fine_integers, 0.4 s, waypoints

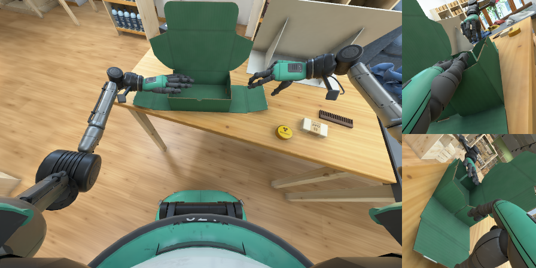R 558 -242 69, 24 31 -92, 9 94 34, 96, tips 15 -8 124, 24 102 126, 7 102 126, -10 40 66, -22 39 59. L 562 108 8, -5 -56 -83, -20 82 -54, 28, tips 55 -104 74, 27 -141 101, 4 -153 102, -17 -145 97, -40 -123 85. Base. Head 0 50. Camera 170 -1 458, 45 0 -90, 0 -100 0
55827,-24180,6934,1929,28658,4912,9574,1513,-850,12417,2374,10210,12555,667,10238,12565,-984,4012,6586,-2152,3946,5910,56164,10803,817,2696,-28924,8712,2754,5452,-10418,7430,2653,-14061,10061,434,-15282,10214,-1749,-14468,9748,-4041,-12318,8465,0,0,0,-15,8730

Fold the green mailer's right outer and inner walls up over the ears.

56113,-23954,4100,2075,28364,6337,8599,1518,-285,12432,2374,9910,12555,667,9838,12565,-986,4016,6621,-2128,3949,5936,55877,10785,-1031,2883,-28518,8480,3027,5727,-10214,7623,2694,-14330,9705,443,-15296,10198,-1742,-14482,9733,-4370,-11900,8892,-1,1,1,8,8730
